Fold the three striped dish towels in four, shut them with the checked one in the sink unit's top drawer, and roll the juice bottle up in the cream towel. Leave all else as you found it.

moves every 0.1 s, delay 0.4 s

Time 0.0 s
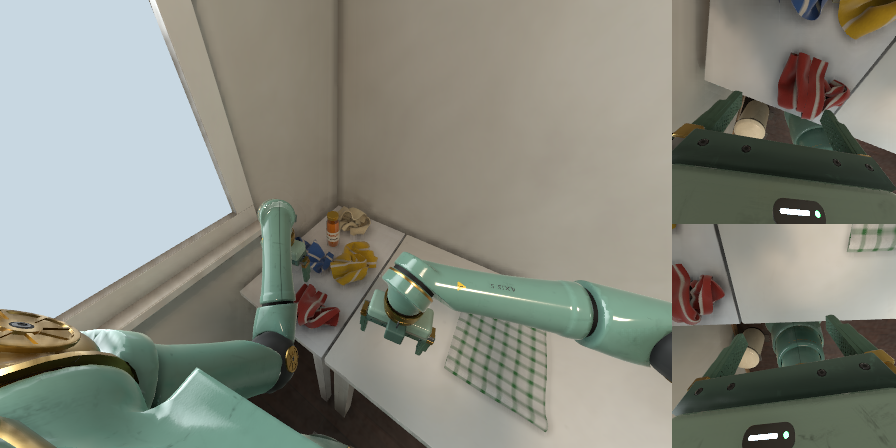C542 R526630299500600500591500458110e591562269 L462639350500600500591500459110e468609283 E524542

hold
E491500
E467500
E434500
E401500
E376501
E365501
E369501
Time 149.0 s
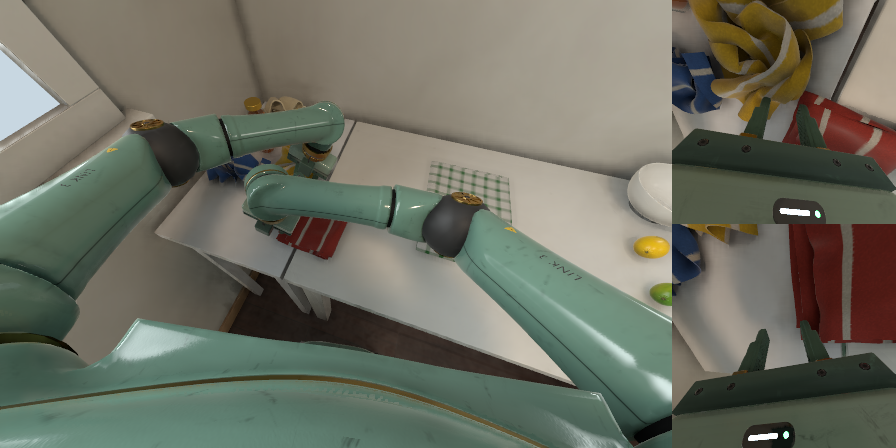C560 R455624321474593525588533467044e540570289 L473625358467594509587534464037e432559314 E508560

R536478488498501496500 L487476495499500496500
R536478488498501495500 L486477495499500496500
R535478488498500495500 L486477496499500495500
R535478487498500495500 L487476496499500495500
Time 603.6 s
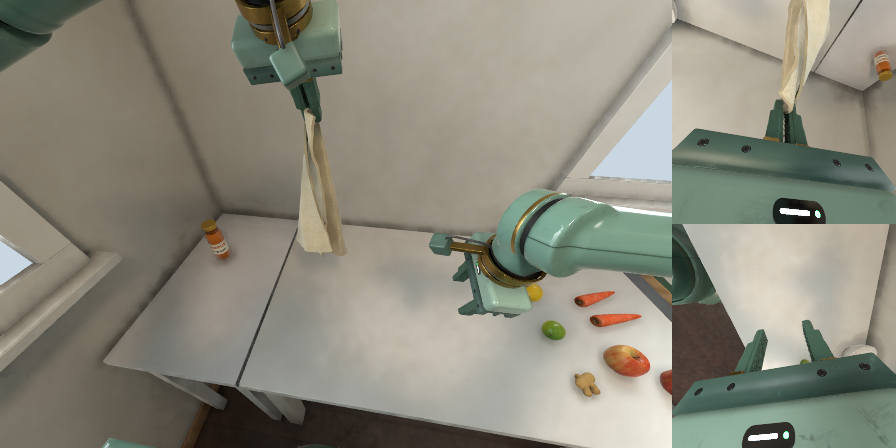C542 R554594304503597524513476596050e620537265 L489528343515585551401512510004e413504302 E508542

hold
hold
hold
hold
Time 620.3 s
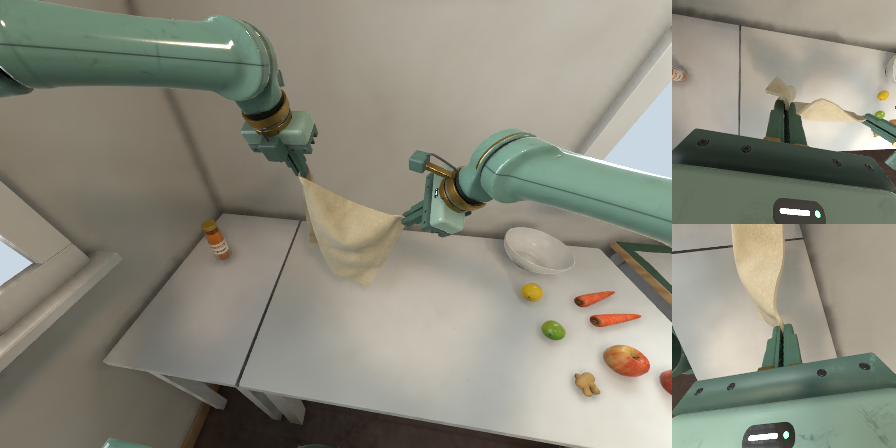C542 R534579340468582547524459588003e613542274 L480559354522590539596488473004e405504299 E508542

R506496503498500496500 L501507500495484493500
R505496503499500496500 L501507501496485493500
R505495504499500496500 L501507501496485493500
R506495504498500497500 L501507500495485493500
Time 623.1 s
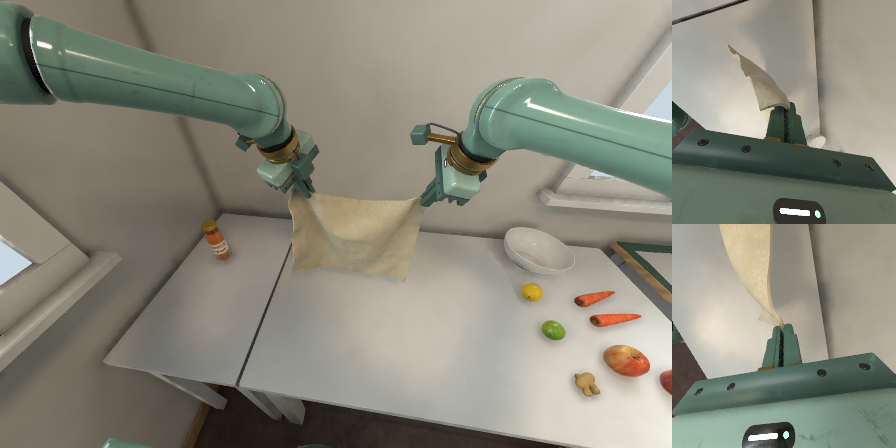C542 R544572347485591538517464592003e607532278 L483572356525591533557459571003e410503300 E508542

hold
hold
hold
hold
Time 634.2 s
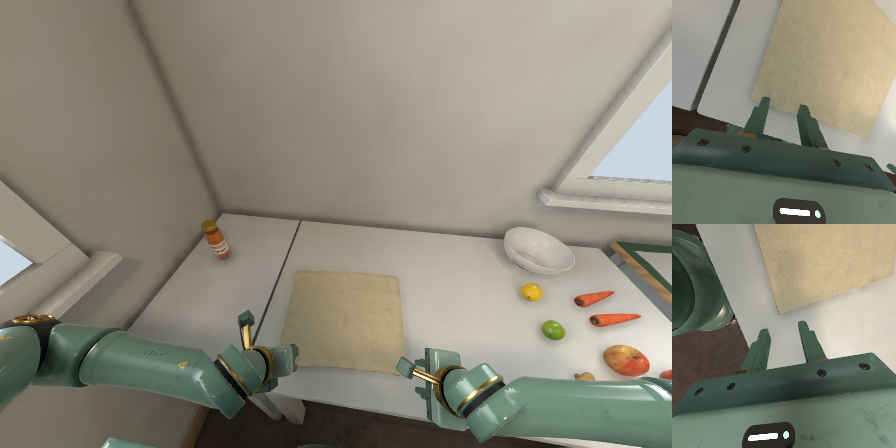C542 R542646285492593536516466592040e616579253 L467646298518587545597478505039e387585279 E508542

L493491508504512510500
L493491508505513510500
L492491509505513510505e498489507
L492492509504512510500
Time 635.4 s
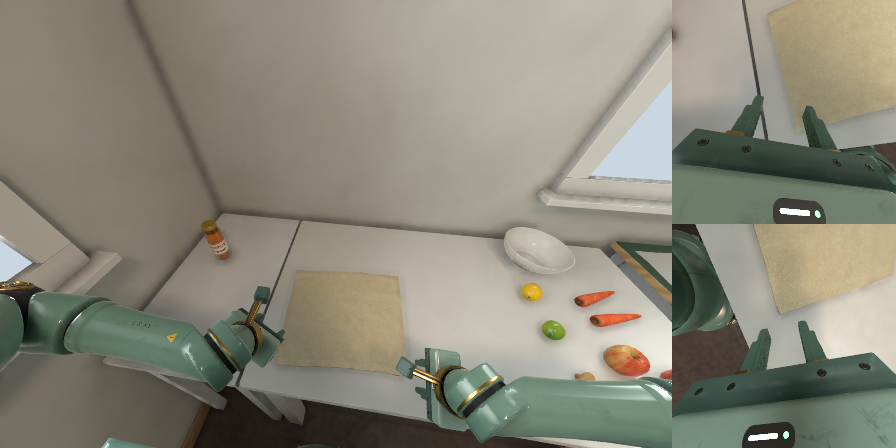C542 R542646285492593536516466592040e616579253 L457636311505583556582529450056e384574286 E508542

L489497513504511513504e499490504
L489497512504511513500
L489498512504511513503
L489497512504511513500
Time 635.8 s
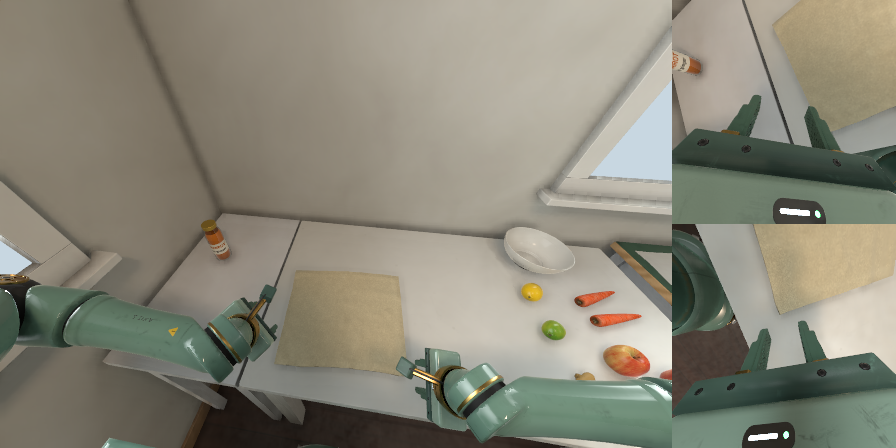C542 R542646285492593536516466592040e616579253 L452635316499579561565547440062e384572287 E508542

L489497512504511513503
L490497512504512513500
L490498512504512513503
L489498513504511512500
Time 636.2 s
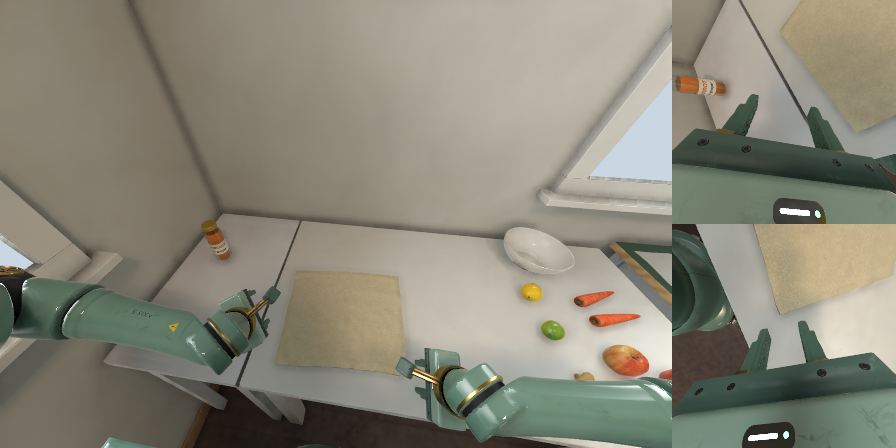C542 R542646285492593536516466593040e616579253 L448634321495575565547560435069e383569288 E508542

L489498513503511513500
L488499512503509514500
L486501512502507515505e503496505
L485502512502506516500e504496507
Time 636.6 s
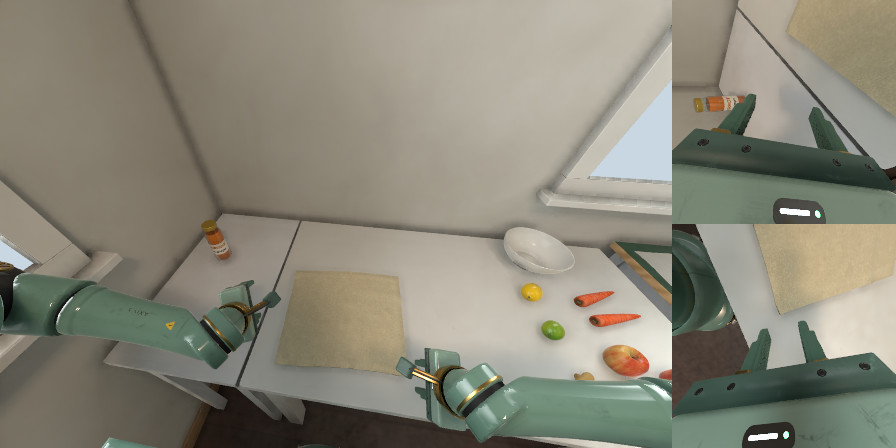C542 R542646285492593536516466593040e616579253 L443633327492569572519572433075e382566288 E508542

L485503513502506517500
L485503512502506517500
L485503512502506517505
L485502512502506516500
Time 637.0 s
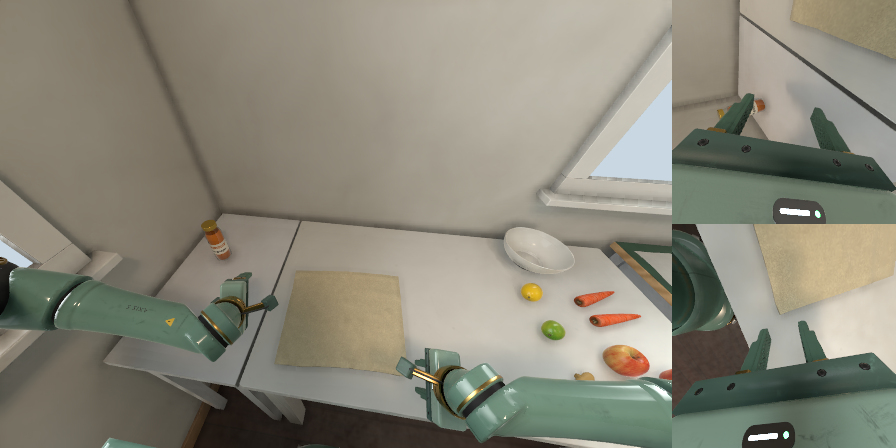C542 R542646285492593536516466593040e616579253 L439633332488565575498575434080e381563289 E508542

L485502512502506516500
L485502512502506516500
L485503512502506517505
L486502513502506516500
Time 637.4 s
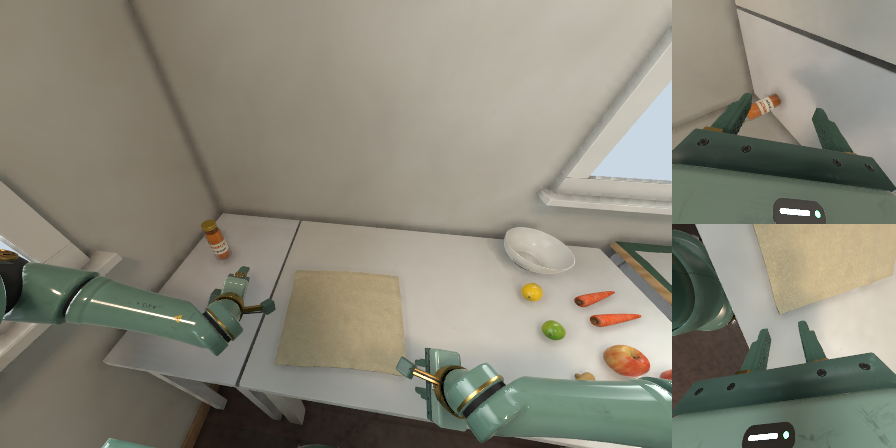C542 R542646285492593536516466592040e616579253 L431635338479558579470573439085e383563291 E508542

L486502513502506516500e502504500
L486502512502506516500e500507496
L486502512502506516505e500508496
L485502513502506516500e502506499
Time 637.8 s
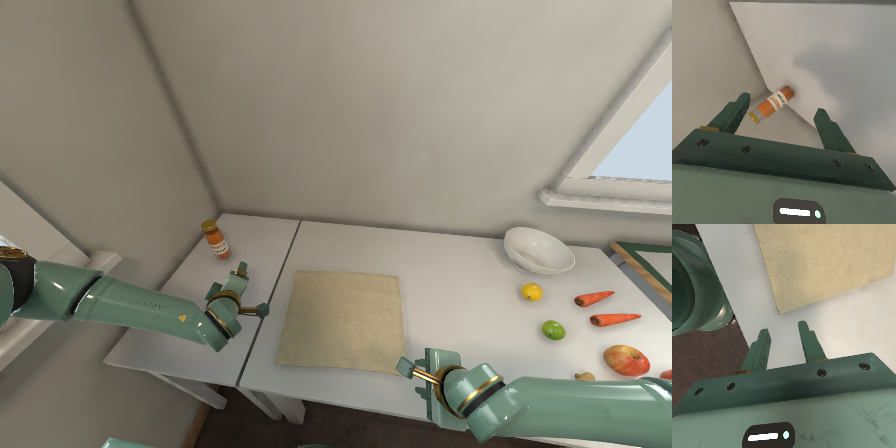C542 R542646285492593536516466592040e616579253 L425636344473549583447564445090e384563292 E508542

L485503515502506517500e502505500
L484504517502504517500
L483505519501502516500
L482506521501502516500e507508503
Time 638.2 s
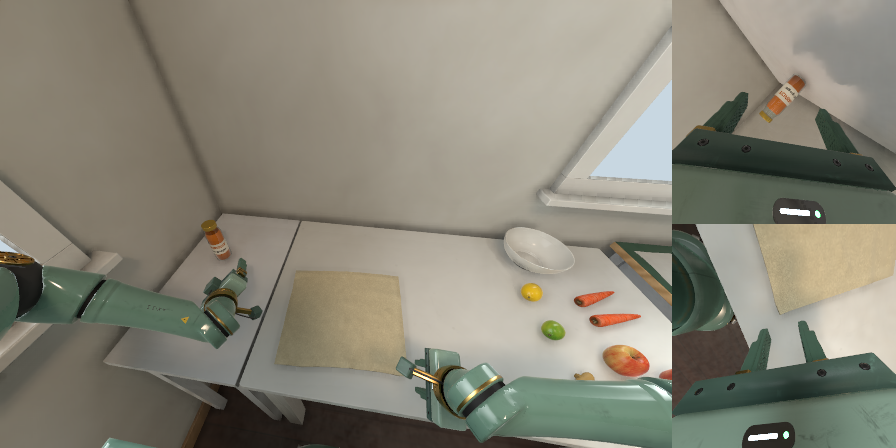C542 R542646285492593536516466593040e616579253 L419637350470540587429551452095e385565291 E508542

L481506523501502516504e507511501
L481507522500501516500e509510503
L482506523500501516500e512509506
L482505523501502517500e512512504
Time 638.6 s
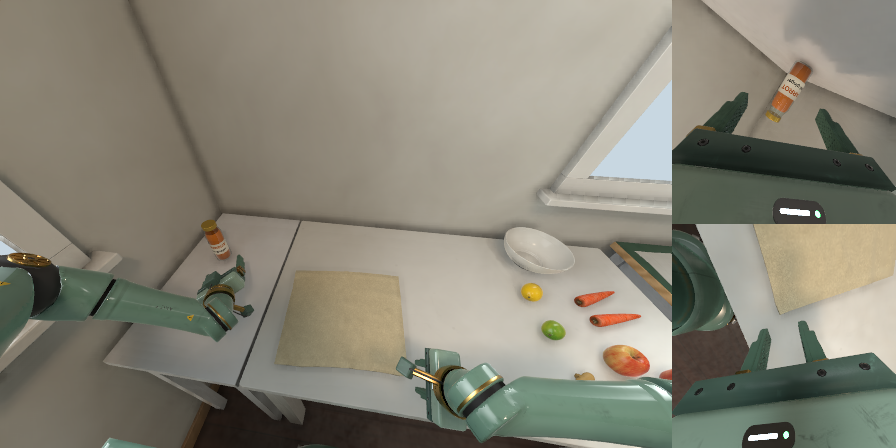C542 R542646285492593536516466592040e616579253 L412639358466529589416532457095e387567292 E508542

L483505522501502515500e512512502
L490504513500501509500
L497501504500500503500
hold
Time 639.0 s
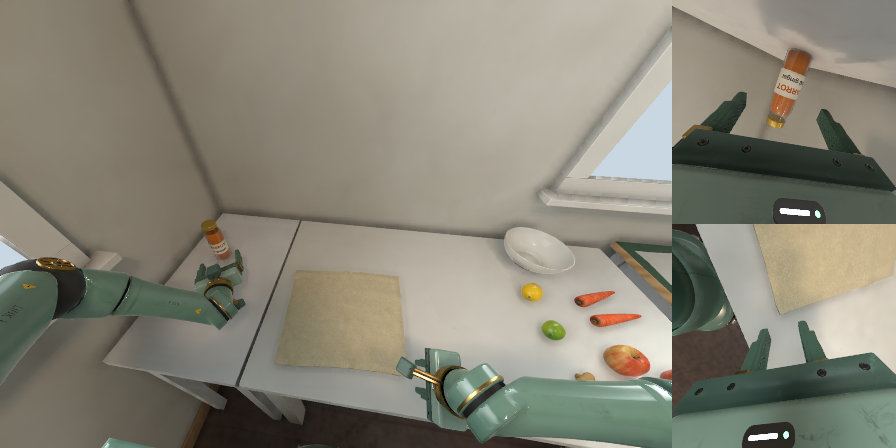C542 R542646285492593536516466593040e616579253 L404642368462519590409511459099e391571294 E508542

L500499499
L499500501500500500496
L493502512
L488503524500500500495
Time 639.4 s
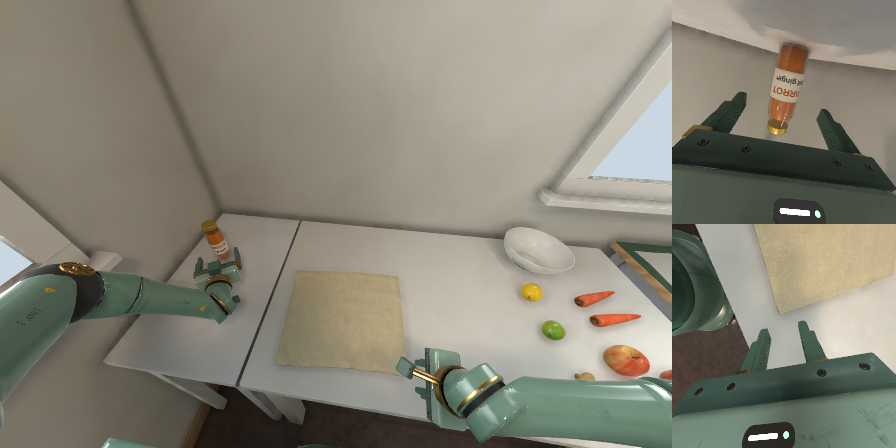C542 R542646285492593536516466593040e616579253 L400644373461514591408500460099e395575295 E508542

L487503529e513507505
L488503527500500499494e513509503
L489503522
L492503518499500500494
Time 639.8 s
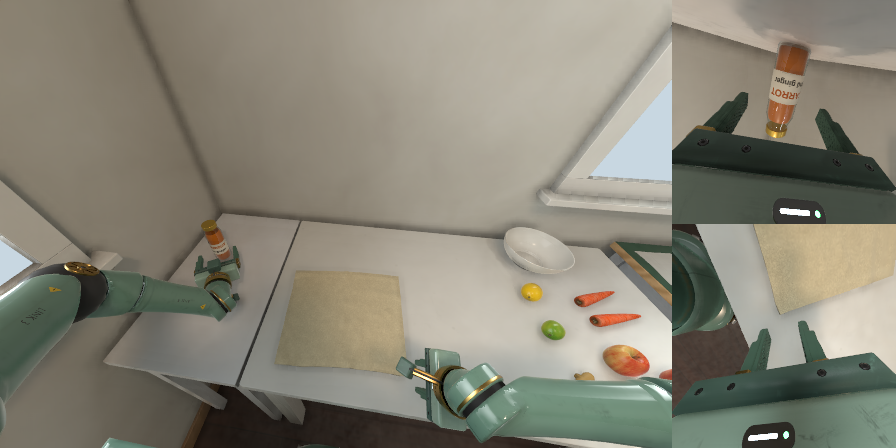C542 R542646285492593536516466592040e616579253 L398644377461514591408500460090e396575295 E508542

L493503515
L495501512500500500490
L497500508
L498500505
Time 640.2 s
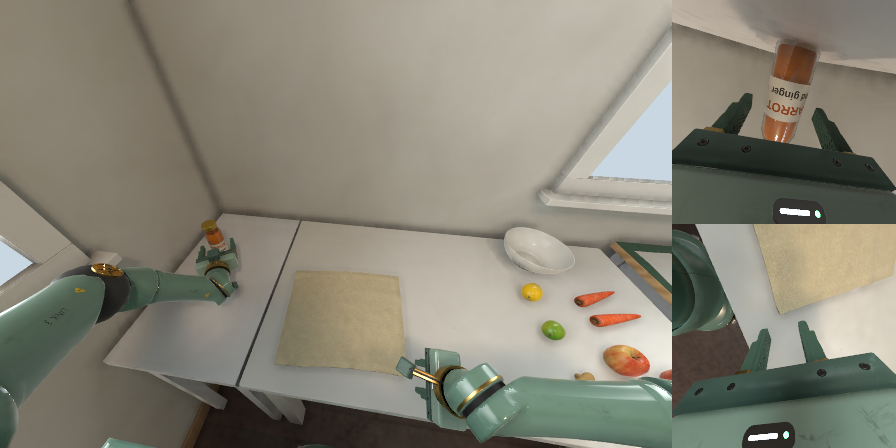C542 R542646285492593536516466592040e616579253 L393646387461514591408501460078e402579297 E508542

L498500503
hold
hold
L501499499500500500488
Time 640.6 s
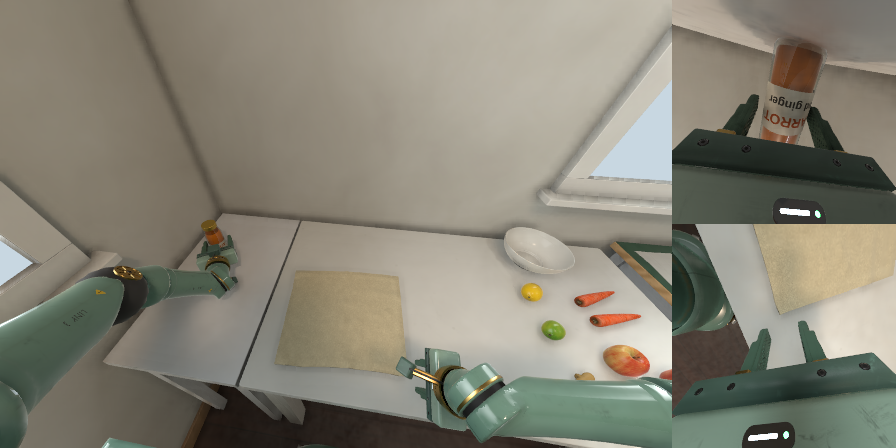C542 R542646285492593536516466593040e616579253 L391647392461514591408500460068e407582298 E508542

L500499500
hold
hold
L500500500
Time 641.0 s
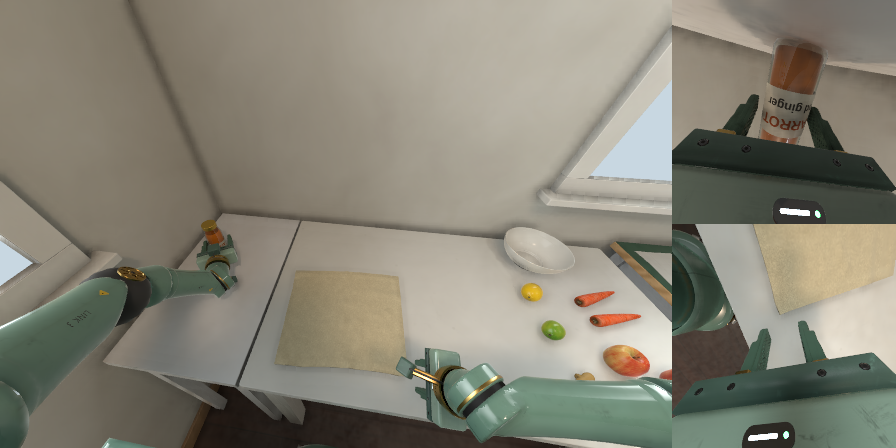C542 R542646285492593536516466593040e616579253 L391647393461514591408500460068e408582298 E508542

L500500500500500500488
hold
hold
hold
L500499500500500500490
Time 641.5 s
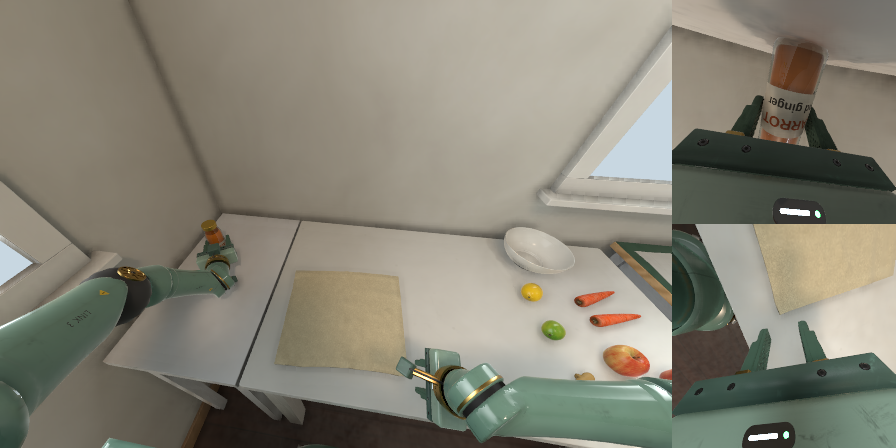C542 R542646285492593536516466593040e616579253 L391647393461514591408500460056e408582298 E508542

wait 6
L501498500
hold
hold
hold
L500492499
L501485498
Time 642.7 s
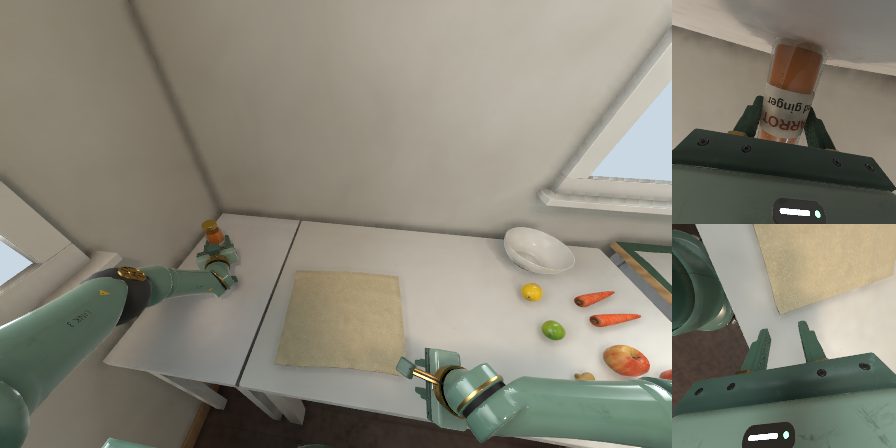C542 R542646285492593536516466593040e616579253 L391647393461514591408500460053e408582298 E508542

R501499500 L501482496
R502499502 L503483495500500499500
R505498505499497498500 L507486494501500494500
R507498507498494497500 L511487493502499488500
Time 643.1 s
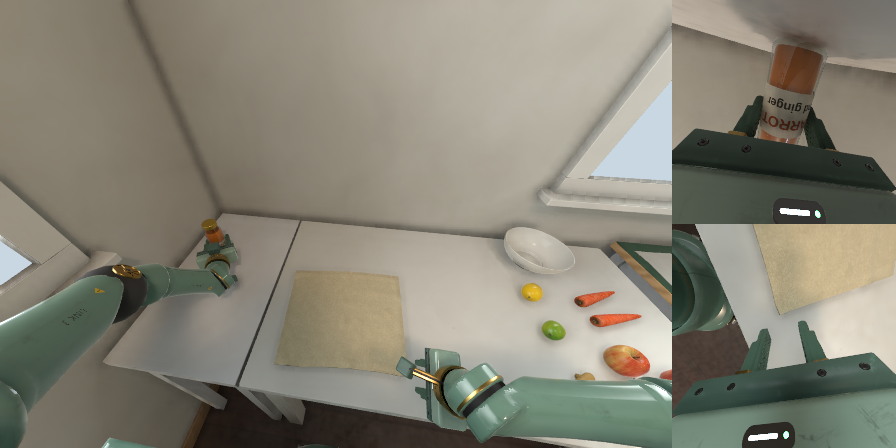C542 R542646285492593536516466593040e616579253 L391645393461514591408500460053e407581298 E508542

R508497509498492496500 L513489490502498485500
R509497510498492496500 L514489490502498485500
R510497510498492496500 L515490489502499485500e488488497
R510497510498492496500 L516490489502499484500
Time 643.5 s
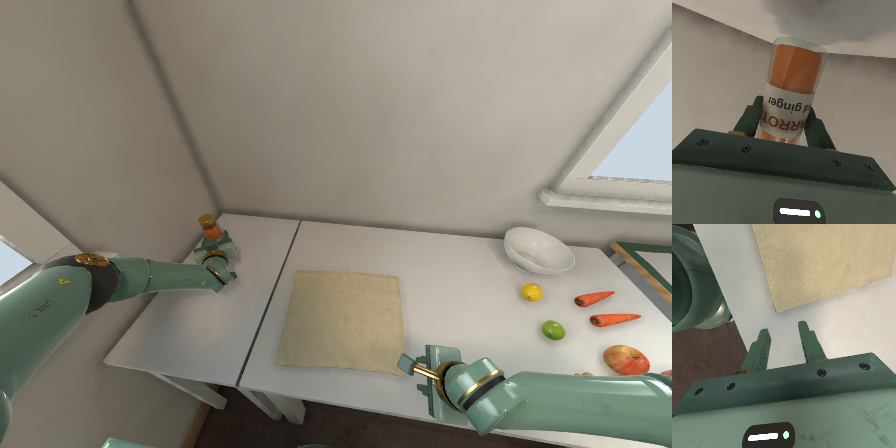C542 R543646286492593535514466593040e617578253 L393639391461516591408504460053e399574298 E508542

R509497511498492496500 L517490489502499484500
R509497511498492496500 L518492489501498484500
R508497512498491497500 L519494489499497485500
R508498512499491497500 L521496488498496484500
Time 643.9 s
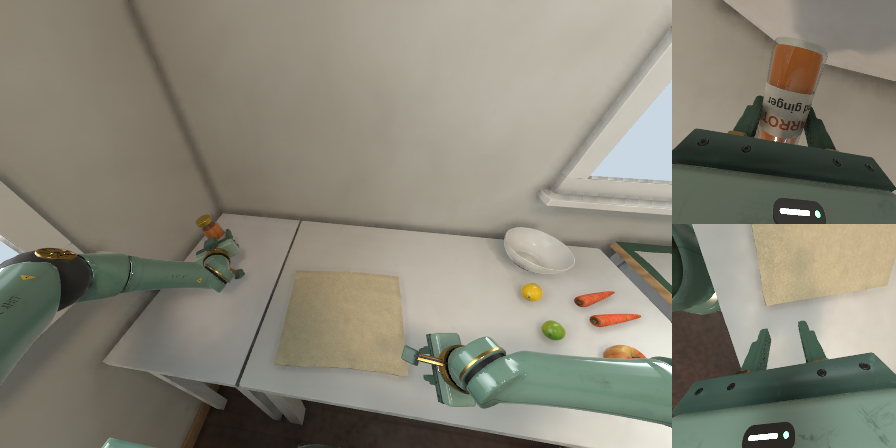C542 R548645291494595531499469595040e618573255 L399635386464523590413527458053e393569296 E508542

R507499512499491498500 L523498487497495484500
R506499513498491498500 L523499487497495484500
R506499513498491498500 L524499487497495484500
R506499513499491497500 L524500486497495484500
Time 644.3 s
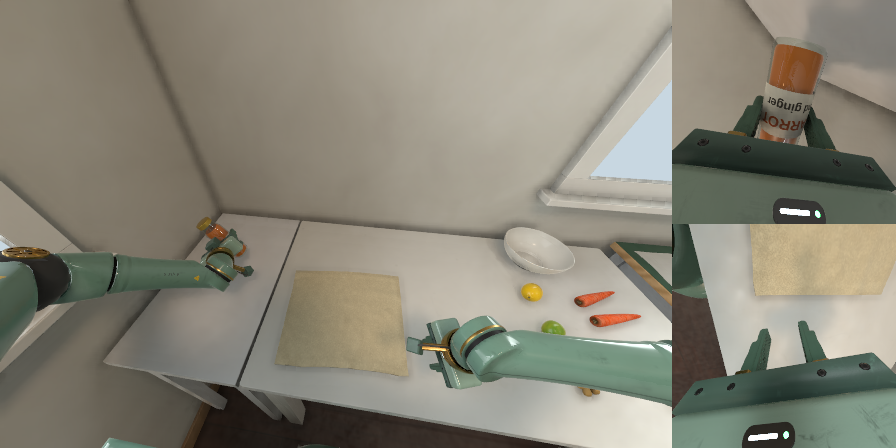C542 R551644296495596528487472595040e619570257 L406632382467530589422544456053e389566294 E508542

R506499512499491498500 L524499486497495484500e501499502
R506498512498490498500 L524499487497495484500
R506498513498490498500 L525499488496495485500
R506499513498491498500 L525499487496495484500
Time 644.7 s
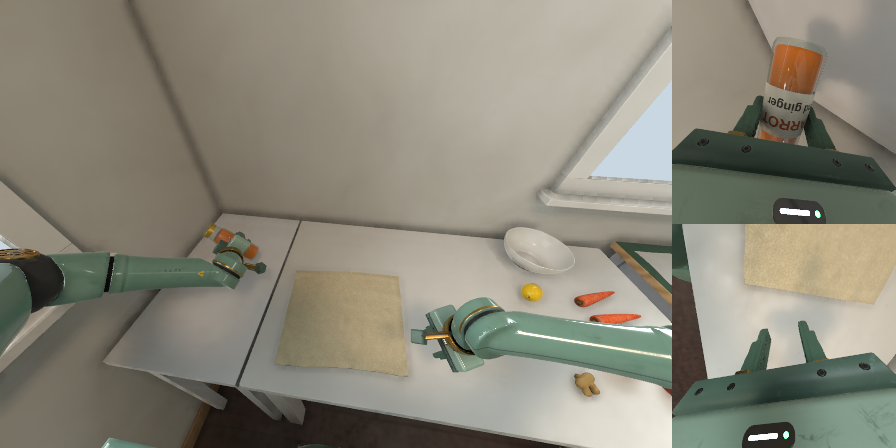C542 R554644301495597525473475593040e619567259 L416632376469542585438559448053e387566293 E508542

R506499512499491497500 L525498487497495484500
R506499512499491497500 L524498486497495485500
R506499513498491498500 L525499486497495484500
R506499513498491498500 L525499487497495484500
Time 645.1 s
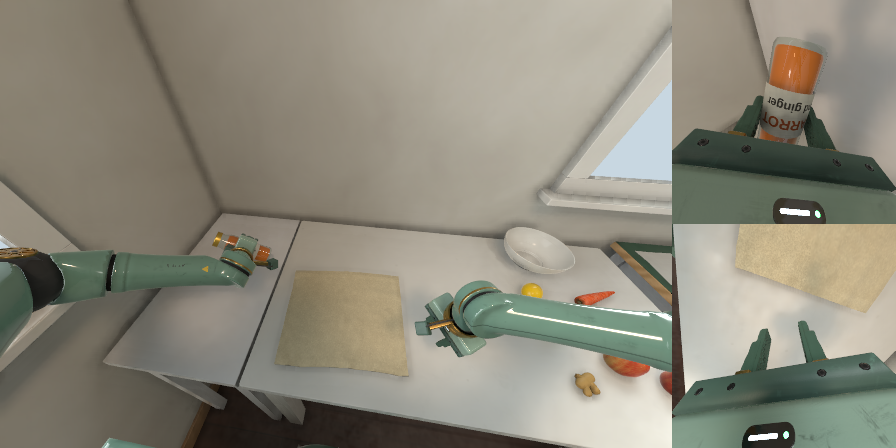C542 R556643308495598521457478588040e618564261 L428632370475555579461569439053e388566293 E508542

R506499513499491498500 L526499487497495484500e504501503
R506499513499491498500 L526499487496494485500
R505500513498490498500e494496509 L526500487495492487500
R504500513498489498500e494495509 L527502487494489488500
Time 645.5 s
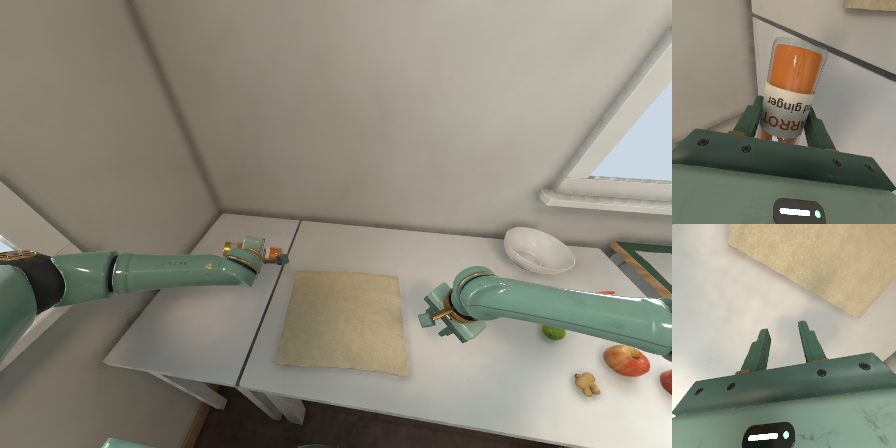C542 R559643313496598518445483582040e617563264 L438633364483564575483573434053e388567293 E508542

R504500514499490499500 L527503487493487489500
R504501514499490499503 L527503487493487490500
R504501514498490499500 L528503487493487490500
R504501514498490499500 L528503487493487489500
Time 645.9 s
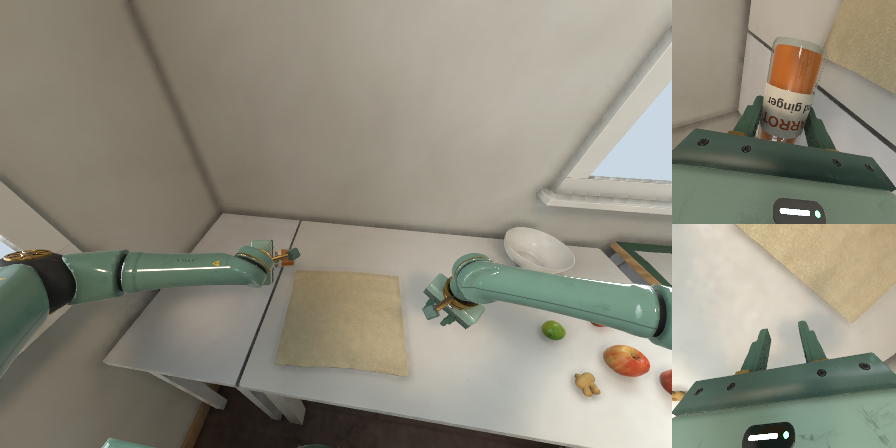C542 R561643319496599515433486573040e615562267 L449633359490572569506569428053e391569295 E508542

R504501514499489499500 L528503487493487489500
R504501514499489499500 L528503487493488489500
R504501514499490499500 L529502487493488489500
R503501514499490499500 L529503487493487490500e520505506
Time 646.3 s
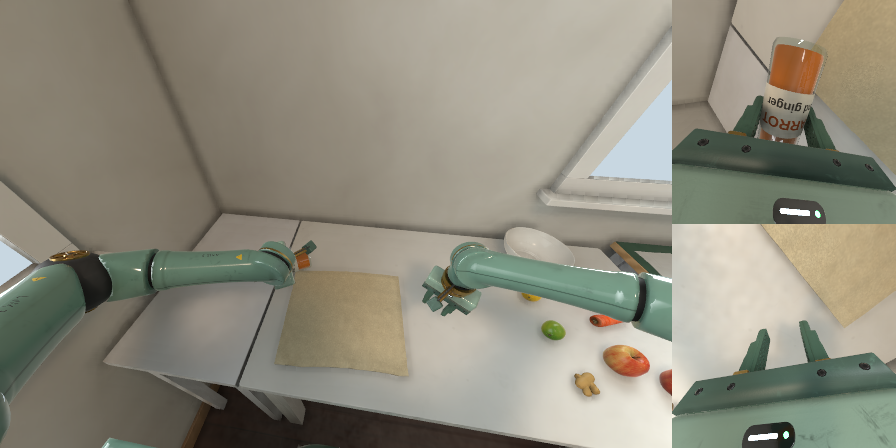C542 R563644325496599513424489564043e612561270 L459635354489580560528560425053e399573298 E508542

R504501514498489499500 L529502487493487490500e520505506
R504501514498489498500 L529502486493487489500e518506504
R504501513499490498500 L528503487493487489500
R503500512499490499503 L529504488493487489500
